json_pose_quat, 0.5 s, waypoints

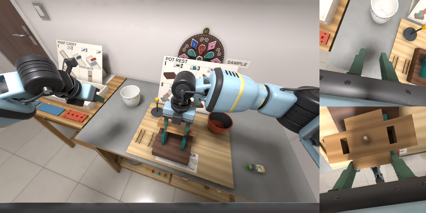R 448 -66 917, -13 4 -99, -30 -95 0, 71. L 527 254 1014, 52 -10 -85, -19 -98 0, 31. Base. Head 0 47. Camera 179 0 1345, 68 0 -73, 0 -100 0
{"right": {"position": [0.448, -0.066, 0.917], "rotation": [0.010, -0.986, 0.151, 0.069], "gripper": 0.071}, "left": {"position": [0.527, 0.254, 1.014], "rotation": [0.026, 0.957, -0.091, 0.275], "gripper": 0.031}, "base": [0.000, 0.000, 0.000], "head": [0.000, 0.819]}

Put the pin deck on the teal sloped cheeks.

{"right": {"position": [0.441, -0.064, 0.908], "rotation": [0.009, -0.986, 0.151, 0.069], "gripper": 0.061}, "left": {"position": [0.526, 0.254, 1.015]}}
